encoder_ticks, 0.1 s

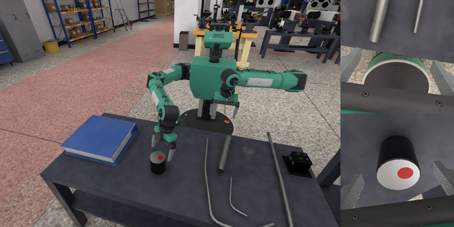R joints 101 13 -100 46 90 -86 64, 828 -167 688, 21 -14 -97, 53 85 -1, 110. L joints 114 29 -93 94 111 -97 66, 569 96 785, 0 0 -100, 0 -100 0, 110. Torso joints 242. Camera 1373 30 1317, -79 -22 -57, -27 96 0
3200,2196,907,2573,3070,1071,2781,110,3341,2373,989,3120,3313,948,2803,110,242

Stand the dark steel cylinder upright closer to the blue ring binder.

3177,2187,908,2540,3061,1089,2761,110,3341,2373,989,3119,3313,948,2803,110,241
